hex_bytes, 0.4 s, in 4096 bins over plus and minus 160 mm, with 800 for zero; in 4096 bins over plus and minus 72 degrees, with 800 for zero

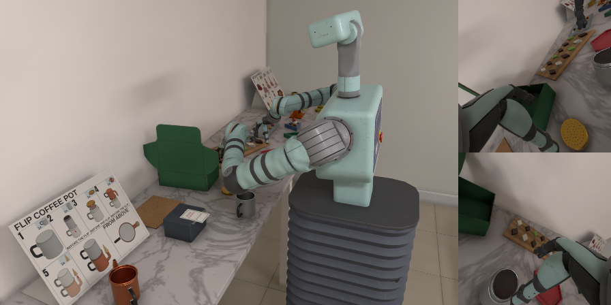R 123 647 1614, -9 99 -3, -50 -2 86, 78, tips 12 -6 105, 17 85 106, 3 84 105. L -31 681 1456, 1 99 12, 57 9 -82, 80, tips 12 7 104, 17 -86 105, 3 -86 105. Base. Camera 832, -1 40 92, 100 3 0

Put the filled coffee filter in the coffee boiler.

8197A9A0C81978281008D800800800800800800800800800860818BC378079185A02D800800800800800800800800800800800800
